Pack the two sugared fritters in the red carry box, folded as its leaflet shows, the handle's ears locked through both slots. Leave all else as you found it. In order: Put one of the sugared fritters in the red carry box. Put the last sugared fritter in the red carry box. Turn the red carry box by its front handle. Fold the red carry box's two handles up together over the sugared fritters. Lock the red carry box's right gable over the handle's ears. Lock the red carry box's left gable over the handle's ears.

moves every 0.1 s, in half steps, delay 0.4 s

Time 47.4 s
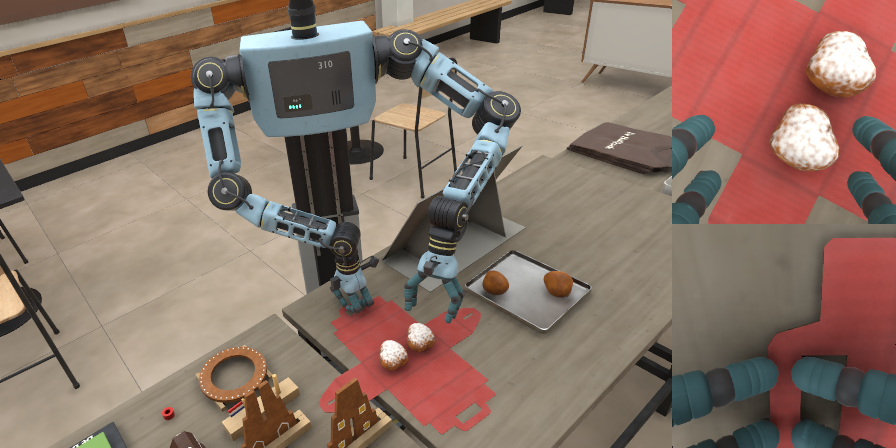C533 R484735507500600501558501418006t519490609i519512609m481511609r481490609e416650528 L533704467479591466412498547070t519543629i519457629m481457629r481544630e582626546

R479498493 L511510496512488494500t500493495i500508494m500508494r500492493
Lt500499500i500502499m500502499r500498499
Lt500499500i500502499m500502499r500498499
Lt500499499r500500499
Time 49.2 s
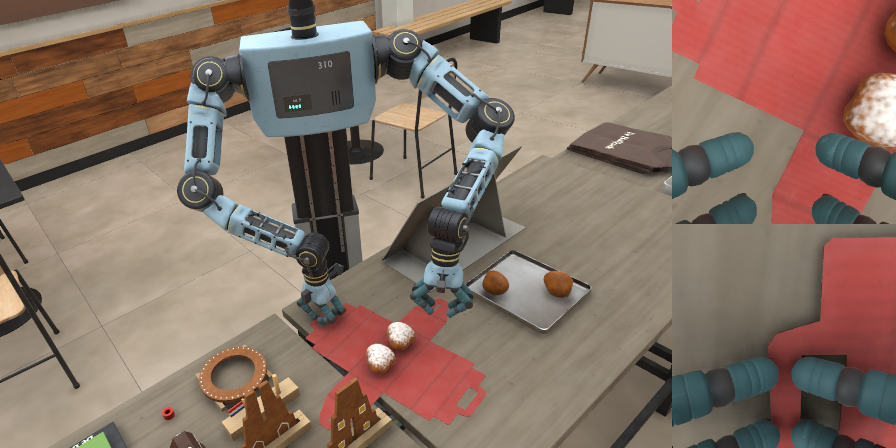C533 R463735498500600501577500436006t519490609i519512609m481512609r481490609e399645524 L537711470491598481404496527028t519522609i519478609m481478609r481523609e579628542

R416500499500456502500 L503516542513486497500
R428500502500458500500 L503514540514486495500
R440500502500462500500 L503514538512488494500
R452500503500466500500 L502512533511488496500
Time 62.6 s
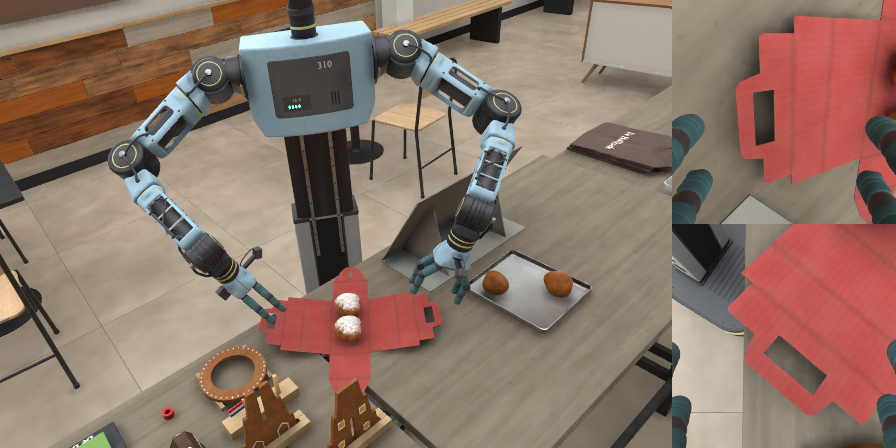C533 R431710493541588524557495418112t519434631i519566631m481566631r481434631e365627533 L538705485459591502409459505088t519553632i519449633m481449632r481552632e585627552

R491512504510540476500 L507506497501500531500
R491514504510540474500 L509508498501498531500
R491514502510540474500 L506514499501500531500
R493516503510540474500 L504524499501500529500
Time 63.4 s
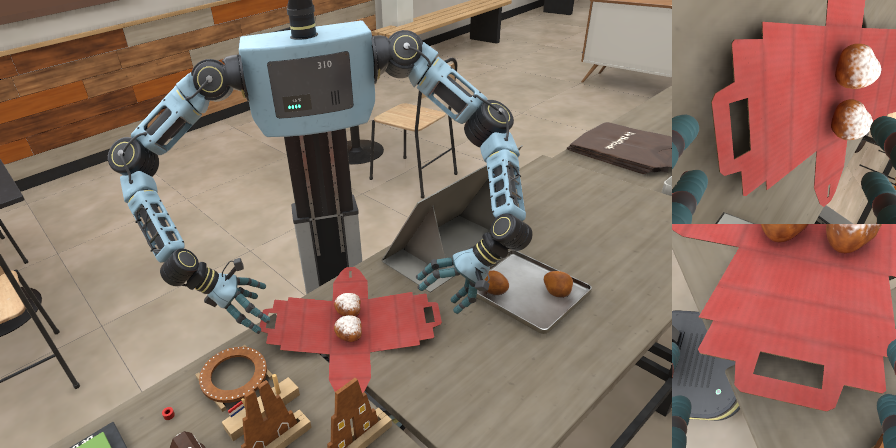C533 R429714492573569506511497401112t519434631i519566631m481566631r481434631e361630544 L540708484428570503430428503096t519556631i519444631m481445632r481556631e579634550

R506544501 L497530503
hold
L500504502
R501500504
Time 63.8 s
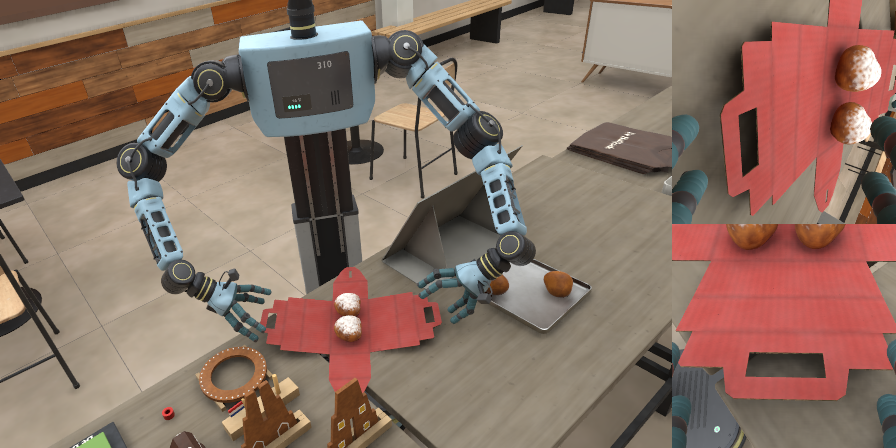C533 R429722492579561498497501400112t519434631i519566631m481566631r481434631e365636546 L539716484424565503435424502096t519556631i519444631m481445632r481556631e572638546

hold
hold
R508502502 L491504502
R516504500 L479510501
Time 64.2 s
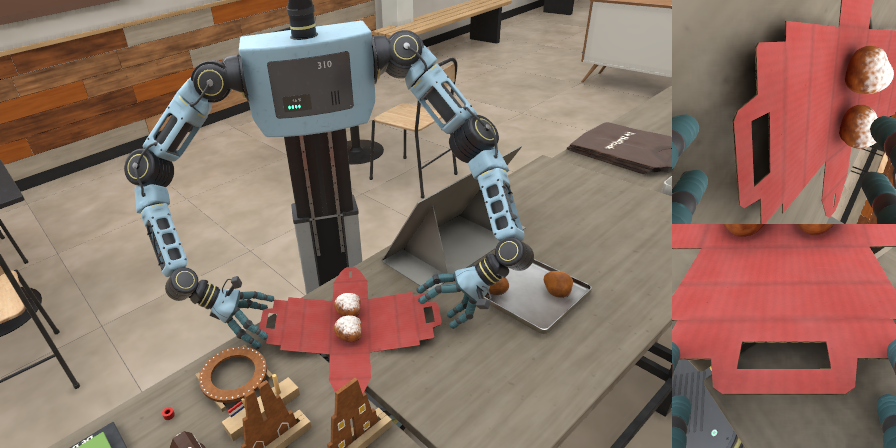C533 R429725492579561497496501400112t519434631i519566631m481566631r481434631e367638546 L539718484425566503435424502096t519556631i519444631m481445632r481556631e570639545

R529504499e511504488 L467512502
R537500500 L460506505
R533494501 L466494504499500498500e509496506
R522488501 L476480505e522490511
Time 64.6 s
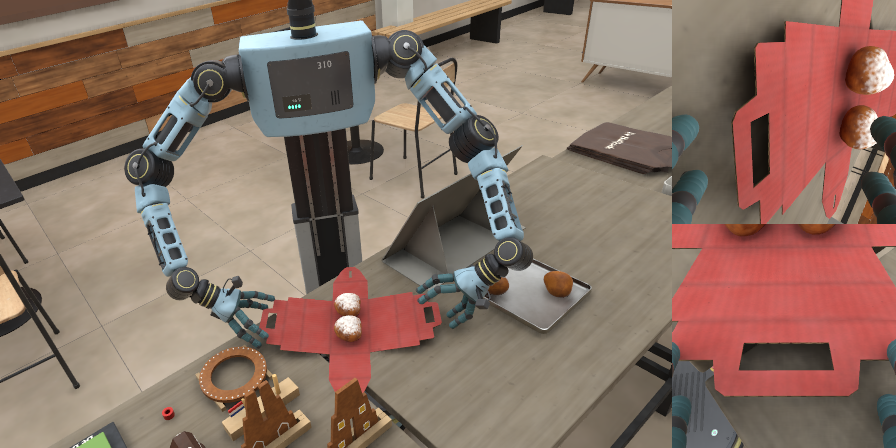C533 R430726492579562497496501400112t519434631i519566631m481566631r481434631e368639546 L538719484425566503434425502096t519556631i519444631m481445632r481556631e570639545

R516474502 L481458504499500498500
R518456502 L478438505500500498500
R527436500 L468414505500500498500
R539422501 L458396505500500498500
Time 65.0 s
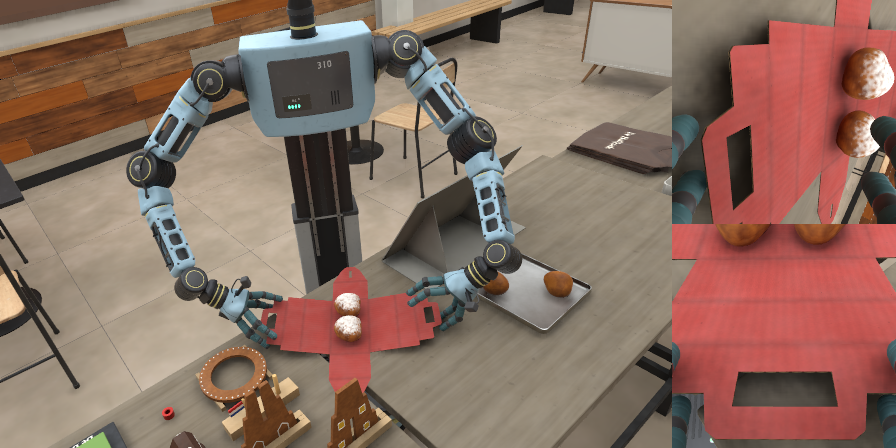C533 R436725492579562497496501400112t519434631i519566631m481566631r481434631e369639544 L532719484425566503434425503096t519556631i519444631m481445632r481556631e571639546

R556414499 L443390505
R570414500 L429394506500502498500
R581422496 L416408507
R590432494 L404426506
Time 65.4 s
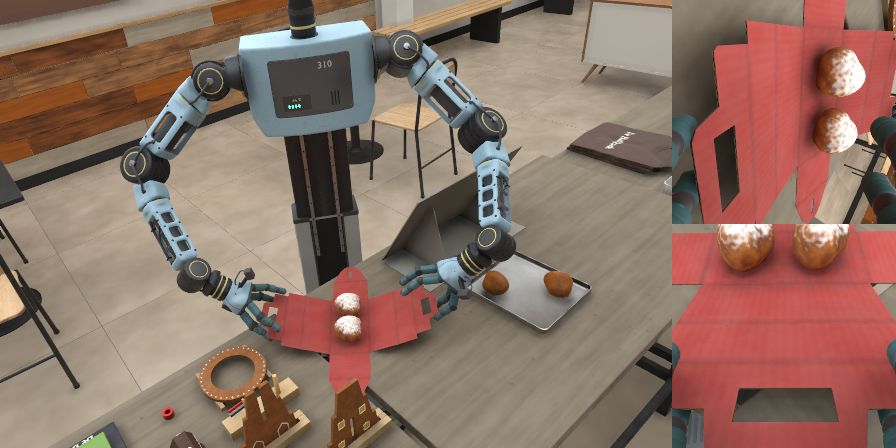C533 R440716492578562497496500400112t519434631i519566631m481566631r481434631e365634544 L527706484427568502432427503096t519556631i519444631m481444631r481556631e579635551

R598440492e523498456 L393452508500500500500e487498474
R603448491e532504450 L386474506m500500499
R598462492m500501500 L383496508500500498500
R590474494 L388510507
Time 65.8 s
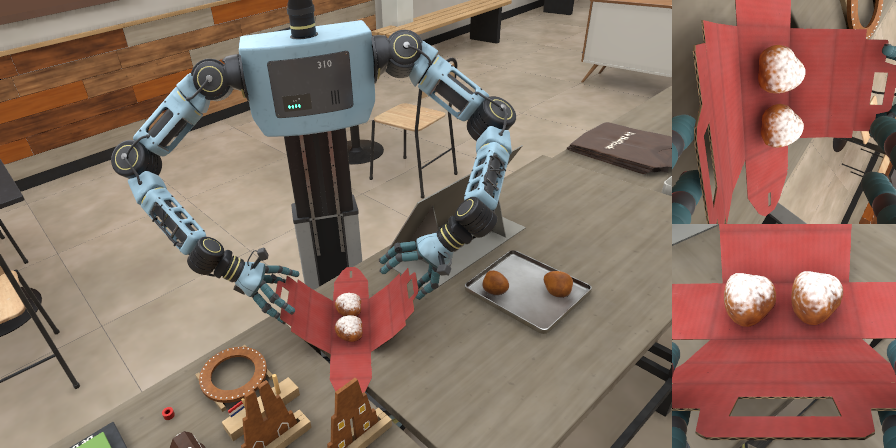C533 R452703491578562497496501400112t519434631i519566631m481566631r481434631e363631541 L514690484428569503431428503096t519556631i519444631m481444631r481556631e582631551

R572486498 L402514508499500498500
R555492501 L420512508499500496500
R533496501 L446512510498500483500m500500501
L469514509499500471500
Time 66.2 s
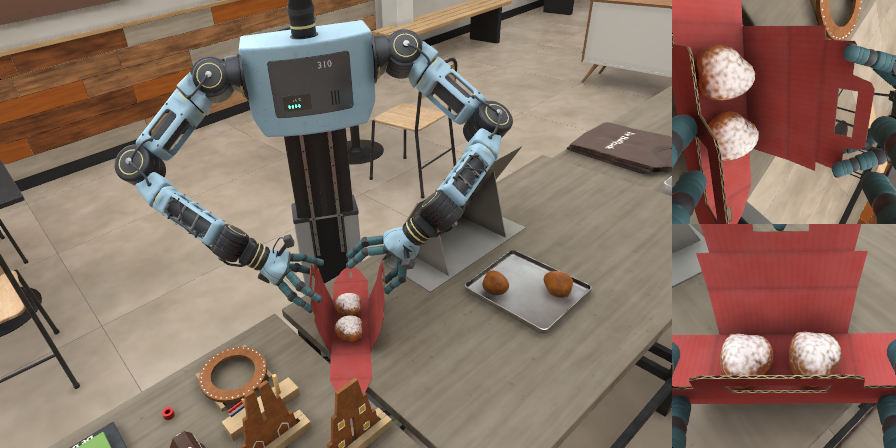C533 R469696489579562498496501400112t519434631i519566631m481566631r481434631e369632533 L495688485429570503430429502097t519556631i519444631m481444631r481556631e577633545

L483516510497500460500
R501500502m500499500 L489516510496500454500
L491518510497500452500
L493518511497500452500
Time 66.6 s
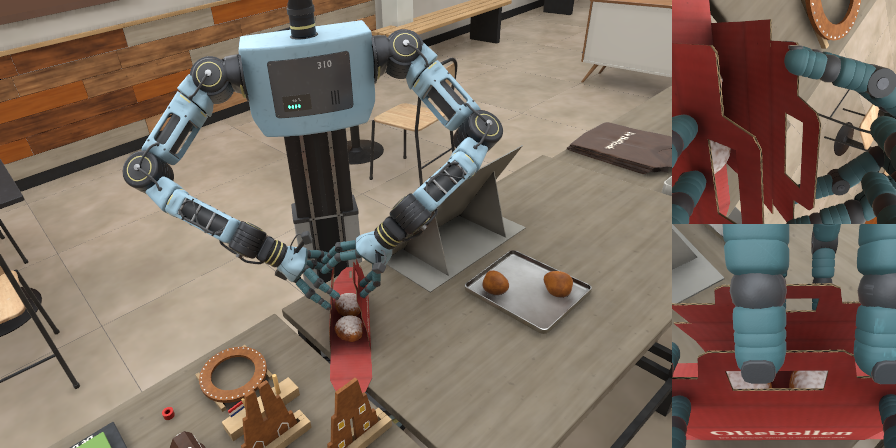C533 R476695489579562498496501400112t519434631i519566631m481567631r481434631e373634530 L484691486434575503425434503097t519556631i519444631m481444631r481556631e571634540

L495522511497500452500
L497524512497500452500e450488458
L499526512497500452500
L501524513496500454500
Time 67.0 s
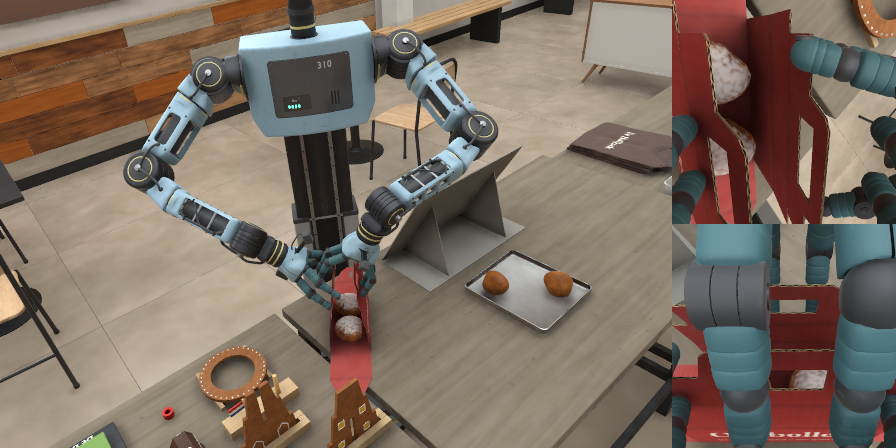C533 R476695489579561498496501400112t519434631i519566631m481566631r481434631e373634530 L483694488457590502410457504097t519556631i519444631m481444631r481556631e566632534

R501498502 L502522511497500458500
Rm500499501 L502518511498500465500
L501512506500500475500
hold
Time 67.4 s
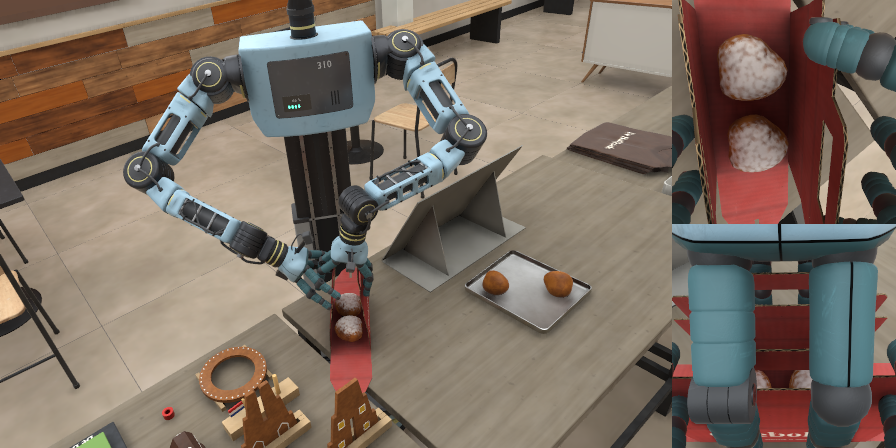C533 R476696489579561498496501400112t519434631i519566631m481566631r481434631e373634530 L483699489483599500402483504097t519556631i519444631m481444631r481556631e558631527

hold
Rm500499500
hold
hold
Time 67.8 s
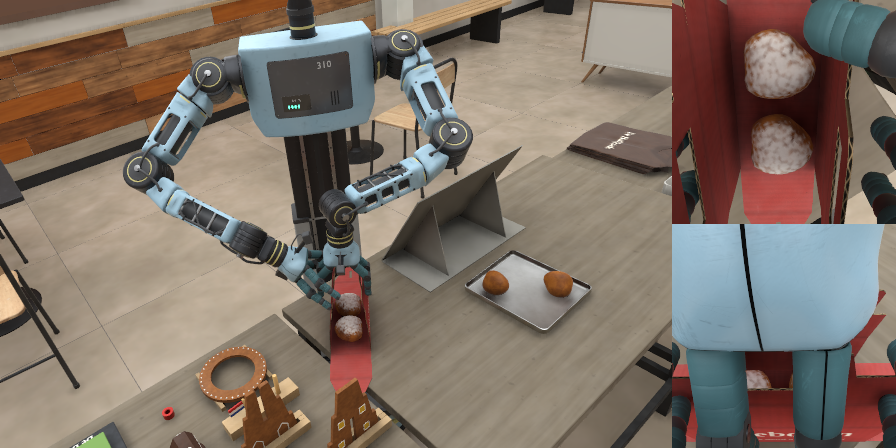C533 R476695489579561497496501400112t519434631i519566631m481566631r481434631e373634530 L484702490499600500400499504097t519556631i519444631m481444631r481556631e551631524

Rm500499500
hold
L503500505
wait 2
L501500502
hold
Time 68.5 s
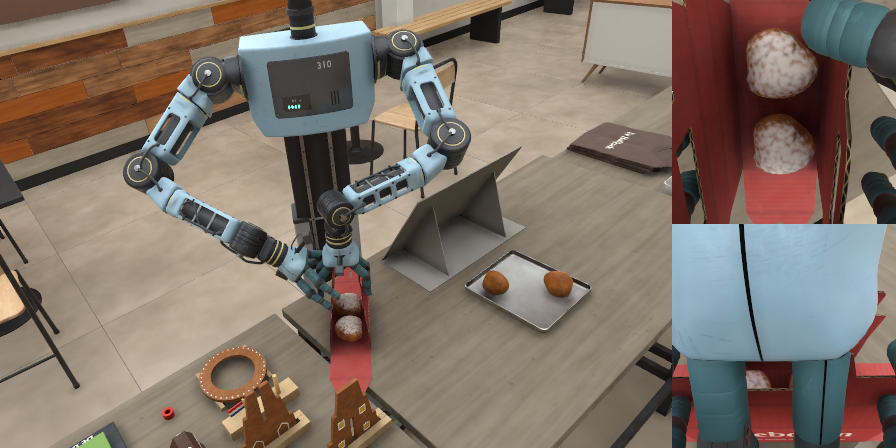C533 R476695489579561497496501400112t519434631i519566631m481566631r481434631e373634530 L484702490500600500400500504097t519556631i519444631m481444631r481556631e550631524

hold
R487510501 L504518501t500512499i500488499m500487498r500512499
R473524500 L506536499t500524491i500476491m500471488r500524491
R465540500 L506550499t500530486i500469486m500462479r500530486
R467550500 L506552499i500474485m500476486r500523487
R473554502m500500501 L506550499t500514490i500481486m500490493r500516489
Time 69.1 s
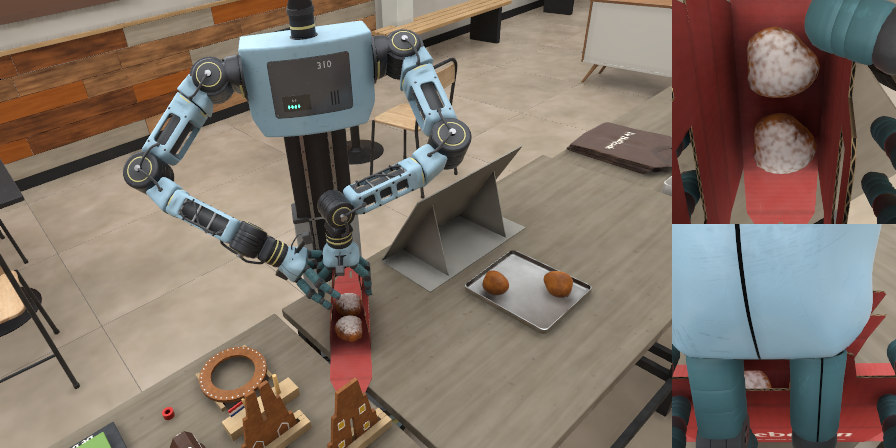C533 R476696489579561498496501400112t519434631i519566631m481566631r481434631e373634530 L484702490500600500400500504101t519559631i519442631m481441631r481558631e551631525

R482546500t499500500m500500501 L505542497t500507494i500490492m500500499r500510492
R492530500i500501500 L504534499t500503497i500499499m500502501r500504497e489506502
Rm500499500 L501528502t500499500i500501500r500502499
L503530503t500499501r500501500
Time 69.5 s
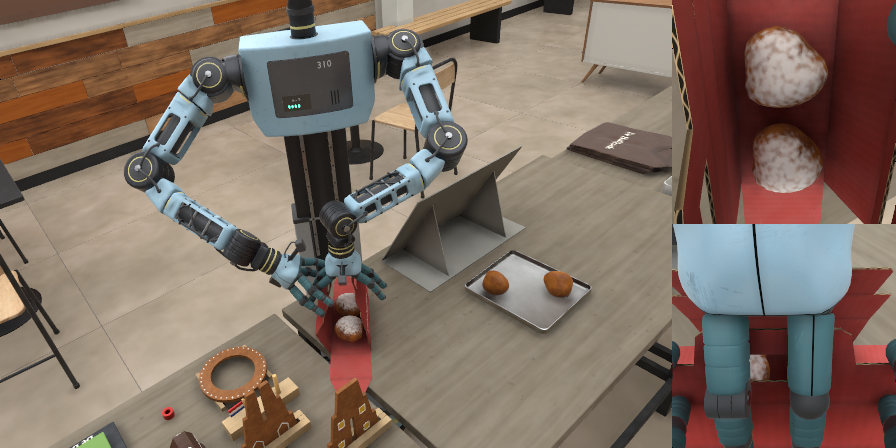C533 R470703489579561497496500400112t519434631i519565631m481566631r481433631e373636533 L485711490500600500400500505112t519589617i519411617m481409616r481587618e548634526

L503530503m500498499r500499500
L503524503
R503498503 L501518502i500497498r500499500
R512496503 L499512504
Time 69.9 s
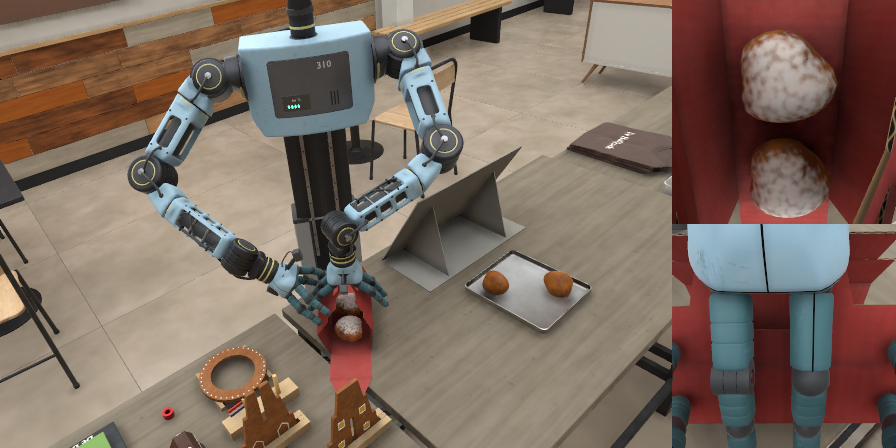C533 R469707489579561497496500400112t518434631i519567631m481566631r481433631e374638534 L485716489500600500400500504112t519588618i519413618m481412618r481590616e547635526

R520494501 Li500496498
R527492500 L501500502i500497498r500502499
R527492500m500499500 L503490503
R520494501r500501500 L501478502i500503502m500501501r500496503
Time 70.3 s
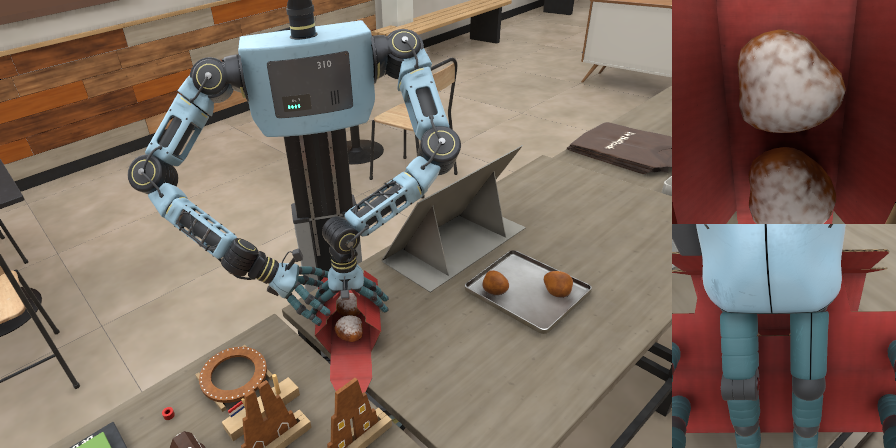C533 R469707489579562497496501400112t518434631i519566631m481566631r481433631e374638534 L485719489500600500400500504112t519589617i519412618m481411617r481588618e546636527

R514496501 L499468504t500497502i500507505m500506504r500491506
L499462504t500494504i500511508m500510507r500487508
Rm500499501 L501458504m500508506
L501460502t500502498i500496496m500496496r500507495
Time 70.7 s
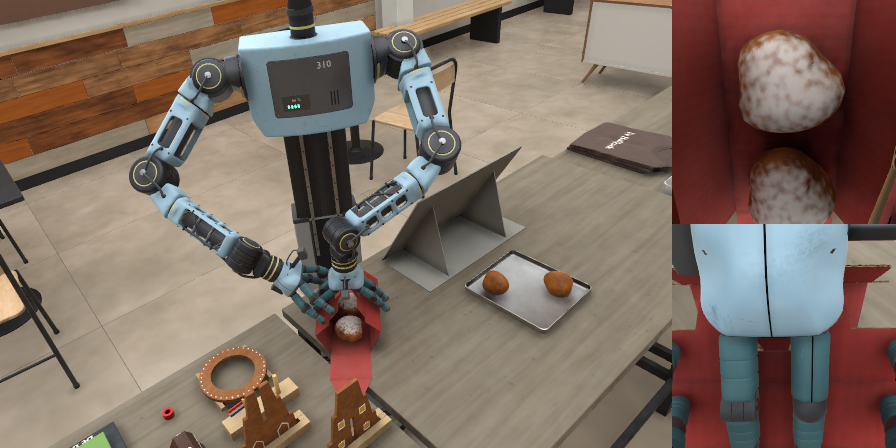C533 R473705488579562497496501400112t518434631i519566631m481567631r481433631e375638532 L485718489500600500400500504112t519589617i519410616m481411617r481589617e547636527

L501466502i500491493m500492493
L501478502i500490492m500491493
L501488502i500493494m500494495
Lt500502499i500499499m500498498
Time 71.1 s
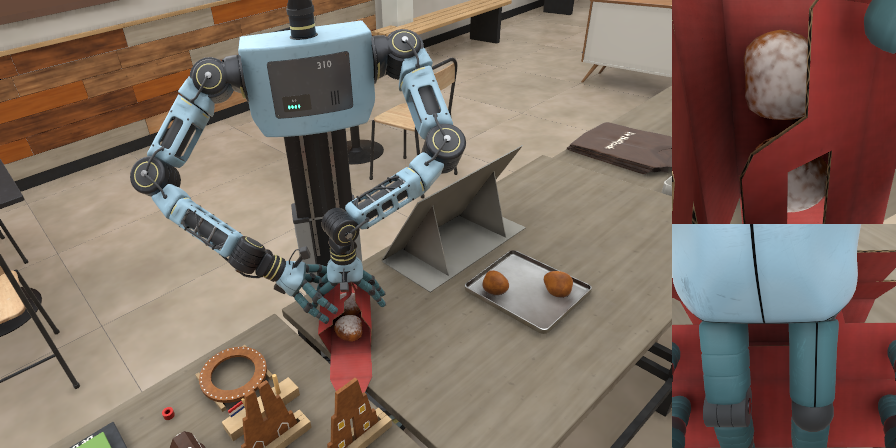C533 R473705488579561497496501400112t518434631i519566631m481566631r481434631e376638532 L485711490500600500400500504112t519584620i519418622m481418622r481579623e549634526

Lm500499500
Rm500499500 Li500499500m500499500
Li500499500
Lm500501500
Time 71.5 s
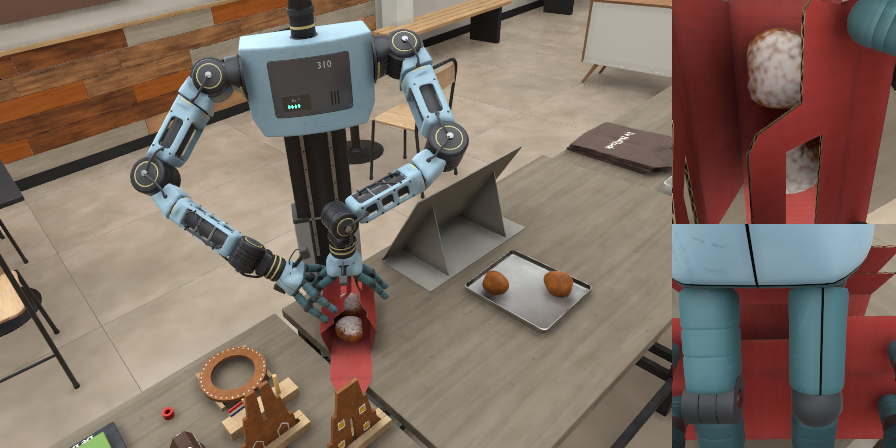C533 R473705488579561497496500400112t518434631i519566631m481566631r481434631e376638532 L485709490500600500400500504112t519588618i519411617m481411617r481589617e550633526

R491496502 L501496502t500490506i500510506m500509505r500490507
R464488504m500499501 L501486502498500500500t500488507m500511506r500487508e503490495
R435478505 L502480500494500501500t500489507i500510505m500512507e510488494
R414468507 L500478500487500501500t500490506i500509505m500511507r500491505
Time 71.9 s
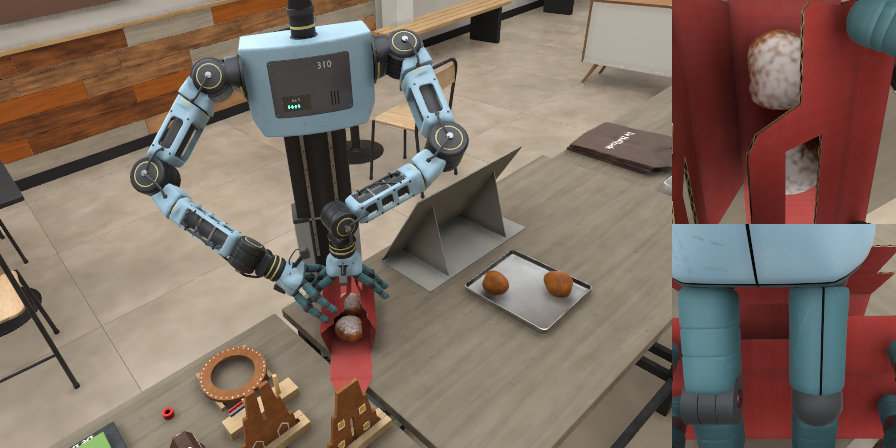C533 R473705488579561497496500400112t518434631i519566631m481566631r481434631e376638532 L485709490500600500400500504112t519589617i519410617m481411617r481589617e550633526

R402464508 L498482500479500501500t500487507i500510506m500513508r500486507
R398462507m500501499e441448533 L500482498471500501500t500487506i500512508m500512507
R404466506e448448531 L501482496467500500500t500489504i500511506m500512505r500489505
R423472505 L501482496465500502500t500489501i500512504m500511502r500491502e521510517
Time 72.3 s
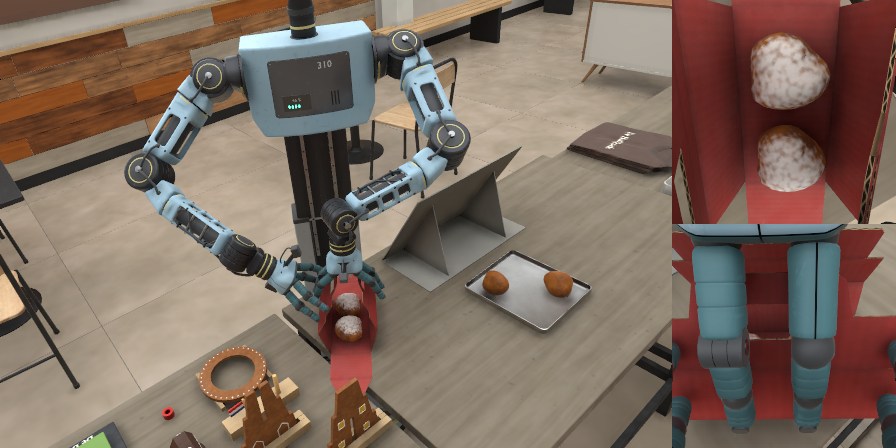C533 R465703489579562497496501400112t518434631i519566631m481565632r481434631e369634535 L485706489500600497400500504112t519576625i519421623m481423624r481577625e551632525

R446480504 L503484495463500502500t500487500i500513502m500512501r500485501e519522525
R472488504 L501484494463500502500t500489500i500513501m500512500e517532533
L503484497463500502500t500488500i500511500m500512500r500488500e514534536
L500484498467500502500t500488500i500510500m500512500r500488500e512534538
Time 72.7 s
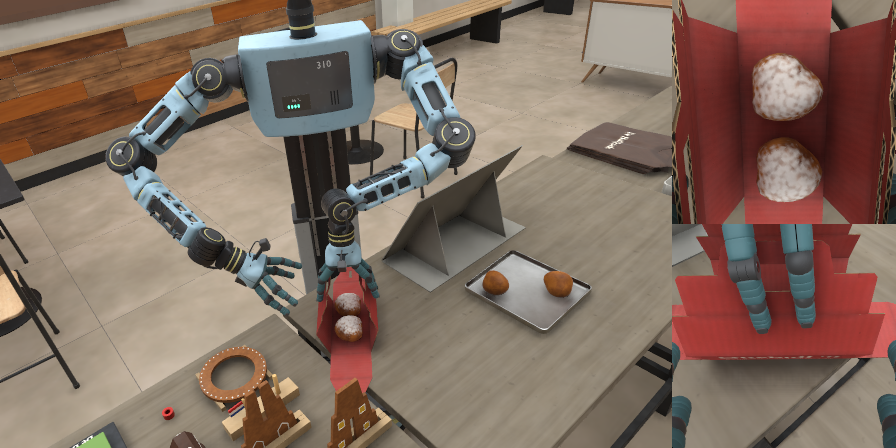C533 R448697490579562497496500400112t518434631i519566631m481566631r481434631e360626541 L485703488499598480400500505111t519561631i519434631m481437631r481564631e555631527

L500486498471500501500t500488500i500510499m500512500r500488500e508532535
L500490498477500501500t500488500i500510500m500512500r500488500e503526530
L502492499484500500500t500488500i500511500m500512500r500488500e501520521
L502496500t500488500i500512500m500512500r500488500
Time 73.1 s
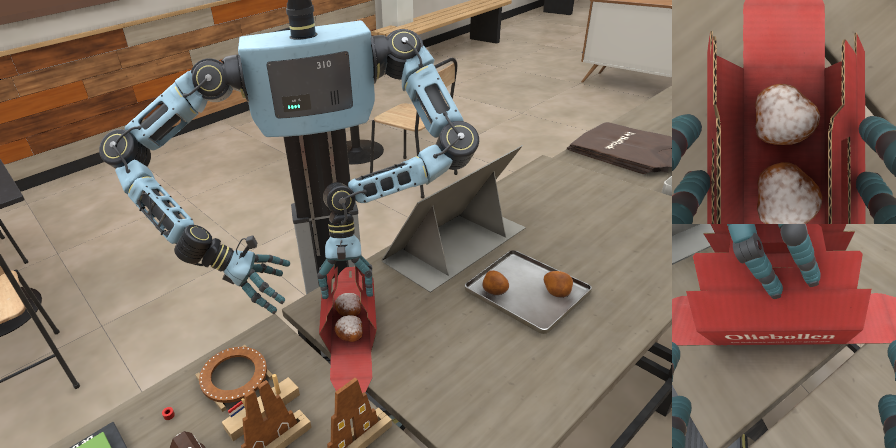C533 R444695490579561497496501400112t518434631i519566631m481566631r481434631e358624542 L485700487498591460400500505081t519546631i519448632m481450631r481550631e557637533

Lt500488500i500511500m500512500r500488500
Lt500488500i500511500m500512500r500488500
Lt500495500i500512500m500512500r500488500
Lt500495500i500512500m500500499r500501500
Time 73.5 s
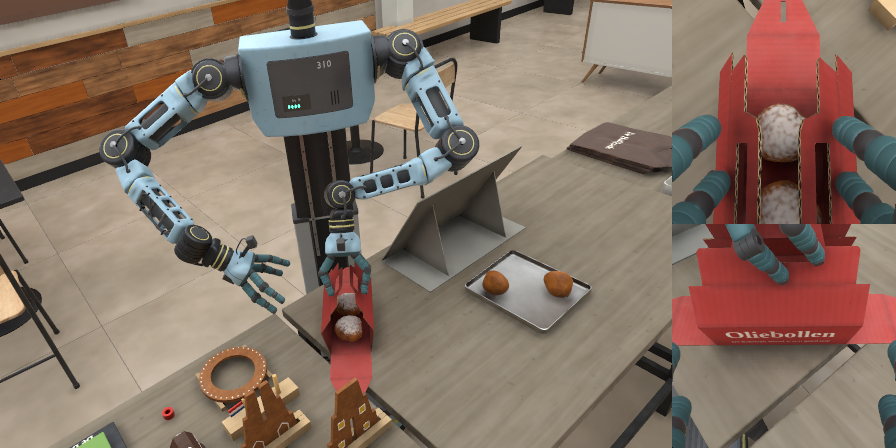C533 R444696490579561497496501400112t518434631i519566631m481566631r481434631e358624542 L485699486498587450400500505055t519531631i519460631m481462631r481537631e558640537

Lt500498499i500503499m500502499r500498499
Lt500495498i500503498m500507498r500494498
Lt500493497i500506497m500513497r500487497
Lt500493498i500509498m500515497r500485497
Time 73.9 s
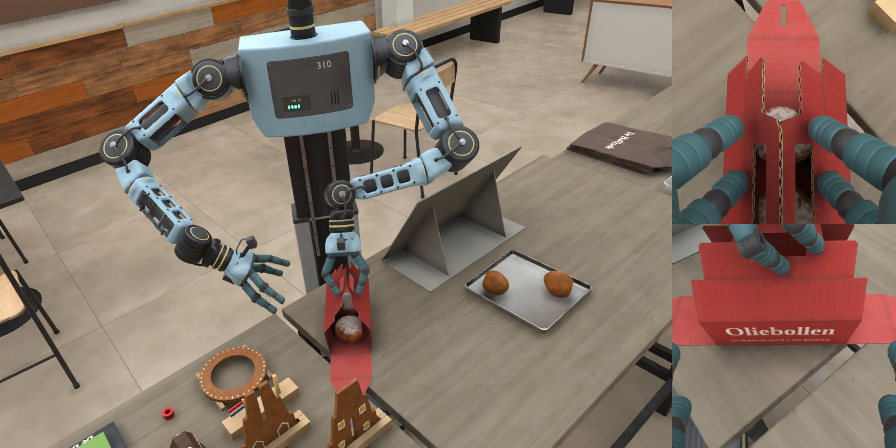C533 R444695490579561497496501400112t518434631i519566631m481566631r481434631e358624542 L485699486498586450400500505032t519521631i519473632m481471632r481528632e558641537

Li500508498r500488497
L501502502t500495499i500508498m500513497r500488497
L501508502t500495498i500508497m500513496r500488496e496508509
L501510502t500493498i500510497m500513496r500486496e495514513
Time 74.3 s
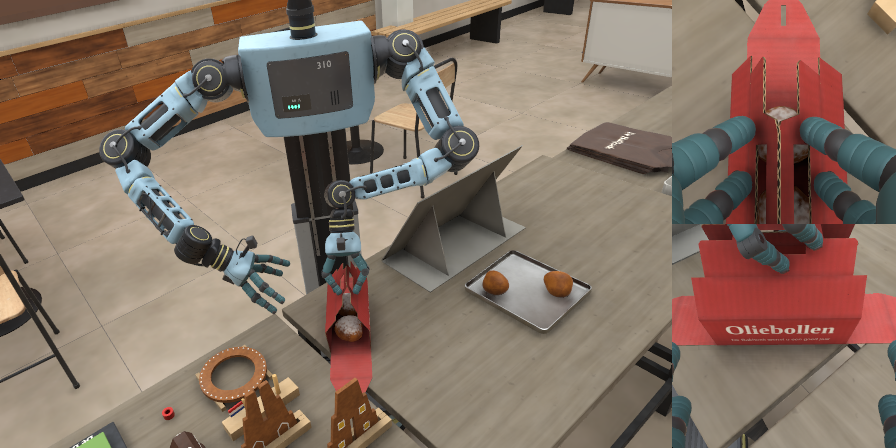C533 R444696490579561497496501400112t518434631i519566631m481566631r481434631e358624542 L485699486498586450400500505019t519514629i519479629m481476630r481523630e558641537

L501512504t500493498i500510497m500512496r500487496e494516517
L501510504i500510497e494516515
L499508504t500494499i500510497m500508498r500491497e494516515
L500510502t500494499i500510497e494516517
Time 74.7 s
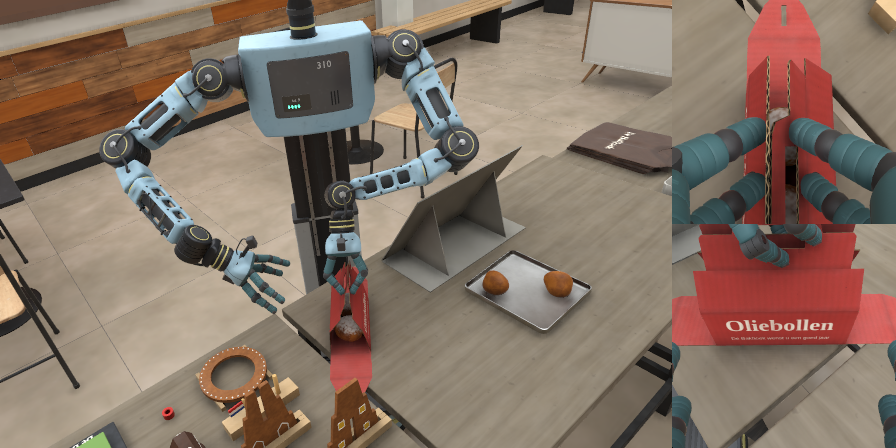C533 R445695490579561497496501400112t518434631i519566631m481566631r481434631e358624542 L485700485498586450400500505007t519508627i519485628m481485628r481515628e558642538

L501512502t500494499r500495499e492516517
L501518502t500494498i500509497m500505499e492516519
L504522501e492516519
L504526501i500511496m500505498e492516519
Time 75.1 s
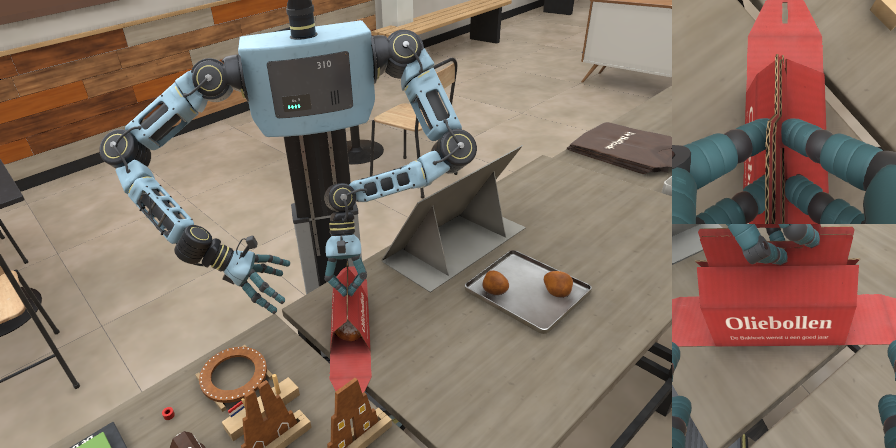C533 R445696490579561497496501400112t518434631i519566631m481566631r481434631e358624542 L485701486498586450400500505000t519504627i519490627m481492627r481507627e557644540

L504526501e492516519
L504526501e490516518
L501526502e490516518
L502526500e490514518
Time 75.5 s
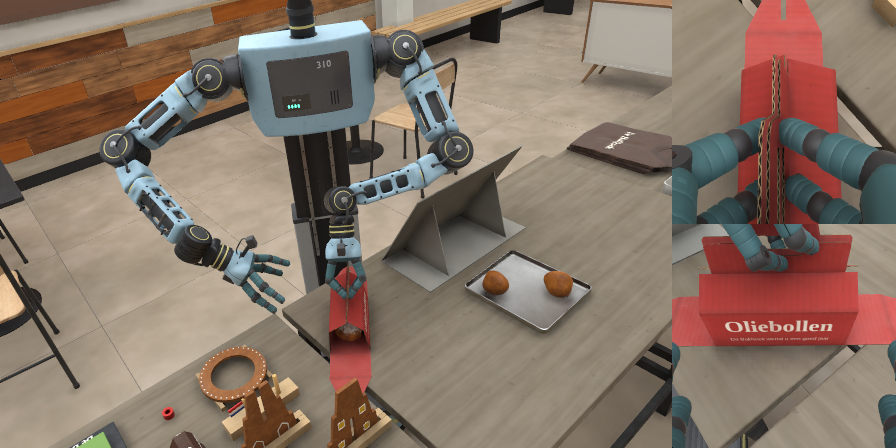C533 R444695490579561497496501400112t518434631i519566631m481566631r481434631e358624542 L485704486498586450400500505000t519504627i519489628m481492628r481508627e556647544

L504526501e490514518
L504522501e490512516
hold
hold
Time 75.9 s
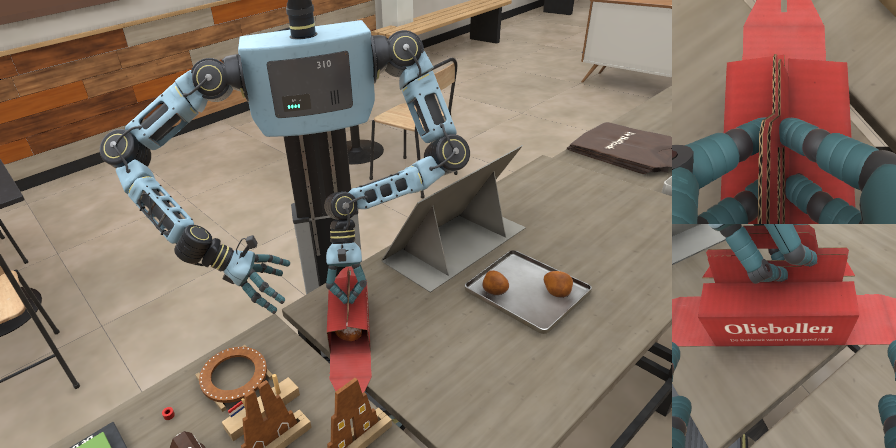C533 R444695490579561497496501400112t518434631i519566631m481566631r481434631e358624542 L485708486498586450400500505000t519504627i519489628m481492627r481508627e554650547

hold
Lt500494497i500511495m500503499
hold
R498500501t500506500i500494500m500493500r500506500 L501498502
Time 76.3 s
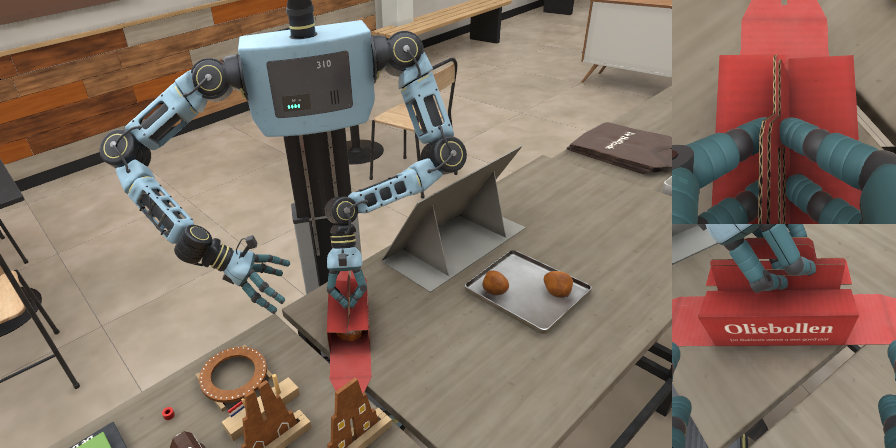C533 R444695490579561497496501400112t518434631i519566631m481566631r481434631e358624542 L485710486498586450400500505000t519504628i519489628m481492627r481508628e553651549

R483508502500502502500t500512500i500488500m500487500r500512500 L501478502e498506510
R462518505501504504500m500488500r500512500 L501450502500504498500e500504508
R435532507500508508500t500510500i500490500m500488500r500511500 L500422500500510498500e509496498
R413542512500510510500t500511500i500490500m500488500r500511500 L498404500499518496500e514486483
R398548513499512512500t500511500i500490500m500488500r500511500 L494416499499528496500e522480478
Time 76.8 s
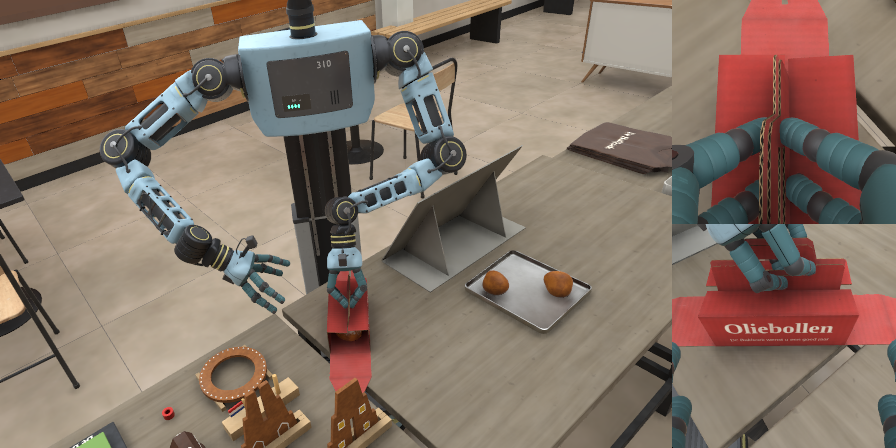C533 R444696490579561497496501400110t518437632i519563632m481563631r481437631e358624542 L485710486498586450400500505000t519504628i519489628m481492627r481508628e553651549

R394554514501512513500t500510500i500490500m500488500r500511500 L492436498499540498500e528476478
R398562513502510511500t500510500i500490500m500488500r500511500 L491458496500546500500
R407574509502510511500t500511500i500490500m500488500r500511500 L493470496500550500500
R434586509t500511500i500490500m500488500r500511500 L491474496500550500500t500493497r500496499
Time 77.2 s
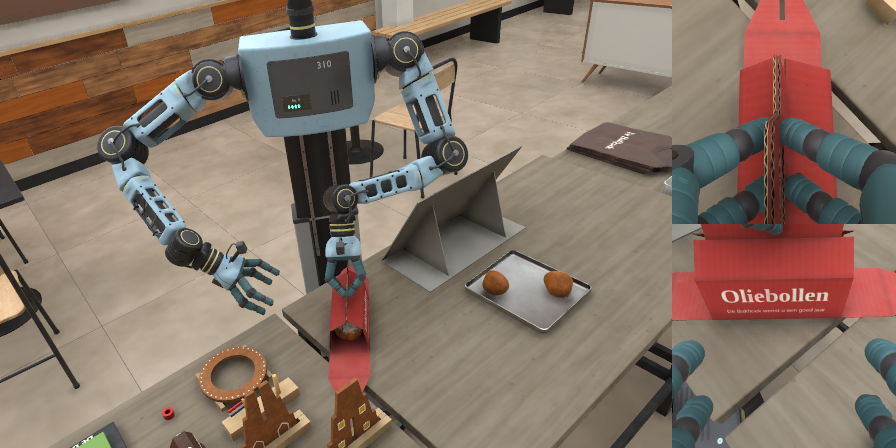C533 R433701491576565494492500400083t518452632i519550632m481548631r481451631e355621546 L484698486496586450401501511000t519504628i519489628m481491628r481507628e555650548

R461592507501504506500t500512500i500489500m500488500r500512500 L492478498500550500500
R484580507t500506500i500489500m500495500r500511500 L490482498500550500500
R495560503t500506500i500489500m500495500r500506500 L492486498500550502500
R500534502t500504499i500494499r500504499 L492490498500550502500e521470480
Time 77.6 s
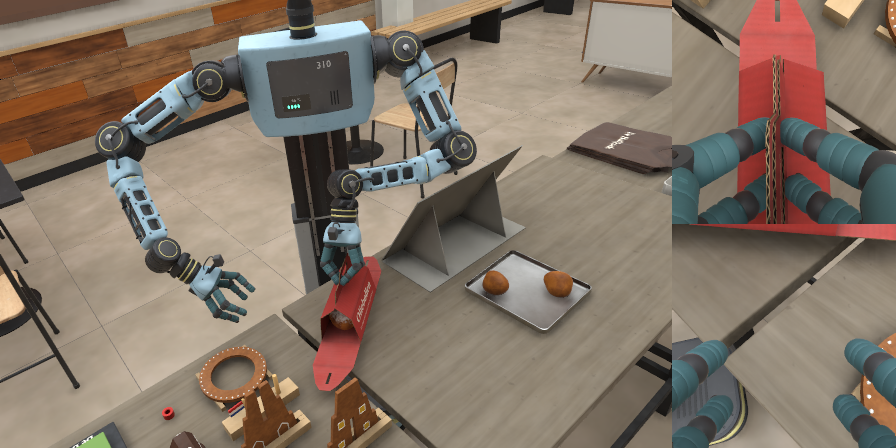C533 R416712492572569490486501401059t518465632i519539632m481535631r481464631e355623549 L482690485484586453407503537000t519504628i519489628m481491628r481507628e560646545

Rm500496499r500504499 L492494498500550502500e520470478
Ri500498500m500498500r500502500 L492496498500550500500
L492498498500550500500
Ri500499500 L492498500500550500500
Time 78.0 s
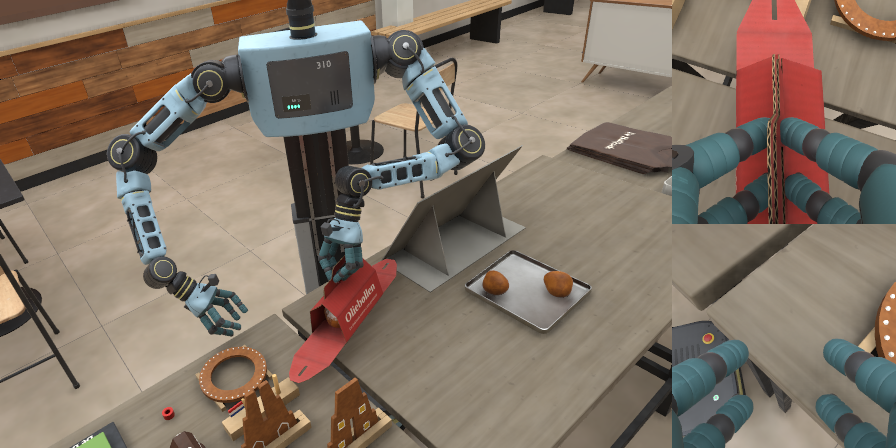C533 R412725492571570490485501401037t518474632i519527632m481527631r481474632e360631549 L480688484471586459422503562000t519504628i519489628m481491628r481507628e564642543

L494498499502550500500
L494498499502550500500
L494498499500550500500
L494498501500550502500
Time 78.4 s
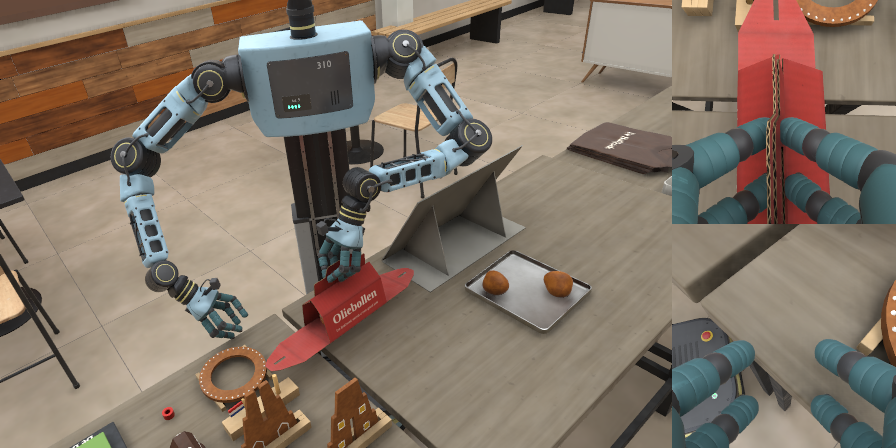C533 R412727492570570490485501401032t518476631i519525631m481524631r481476631e360631548 L478687484460586469443503582000t519504628i519489628m481491628r481507628e566637539

L494498501500550500500
L494498501500550500500t500493496i500512494m500504499r500497498
L496498499500550500500
L496496499500548502500
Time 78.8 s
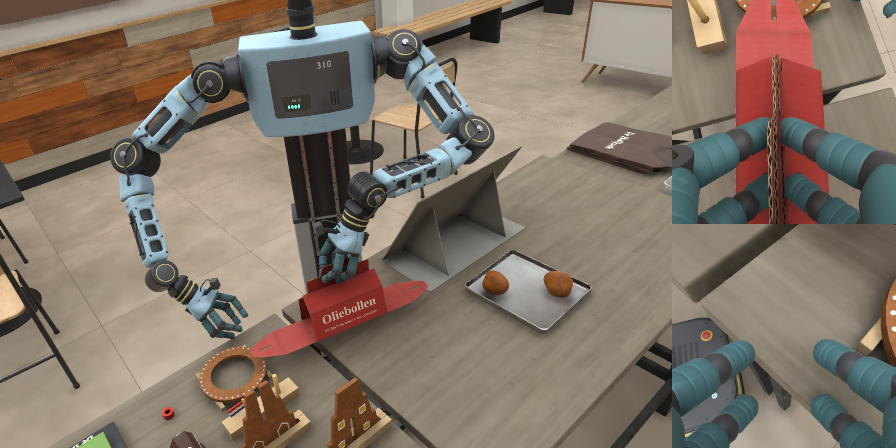C533 R412726492570571490485501401032t518476631i519524631m481524631r481476631e360631548 L476688483453587483469502595000t519504628i519489628m481491628r481507628e565635535

L496498499500546500500
L496496501500536500500
L498498501500526500500
L500498502500516500500
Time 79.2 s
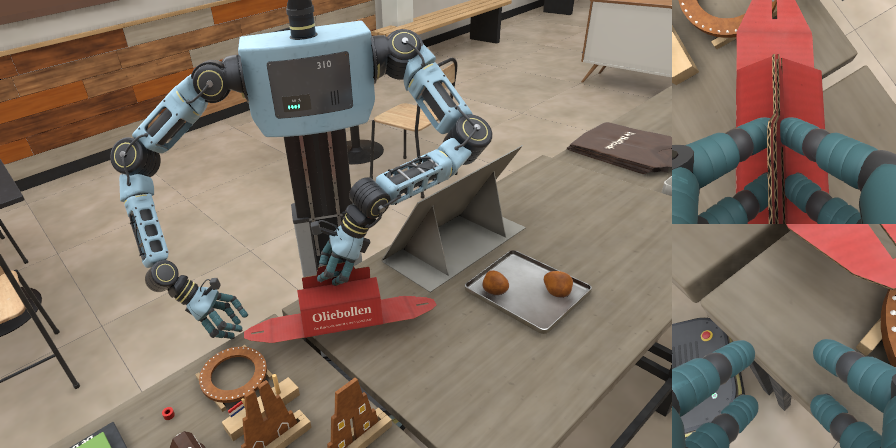C533 R412726492570571490485501401032t518476631i519524631m481524631r481476631e360631548 L475688483450587497498502600000t519504628i519490628m481491628r481508628e562633532

hold
hold
hold
hold
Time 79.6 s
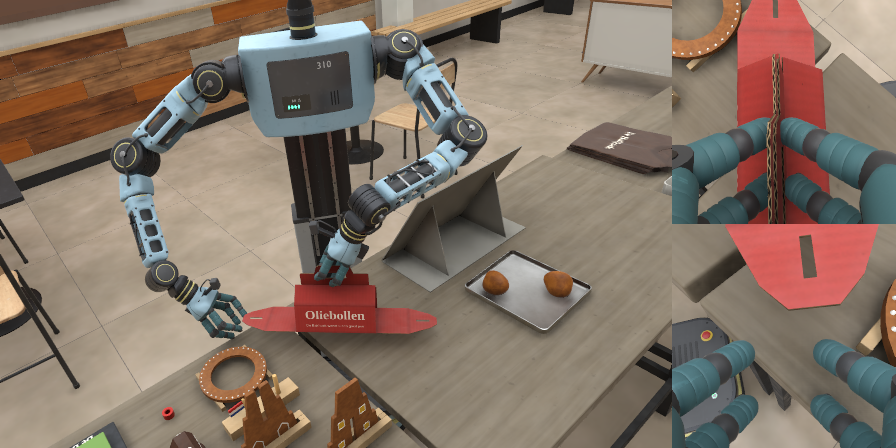C533 R412727492570571490485501401032t518476631i519524631m481524631r481476631e360631548 L474687483450586508518502598000t519504628i519490628m481491628r481508628e559632529

hold
R523498499
R545498494 L501502504
R566496491 L503518503
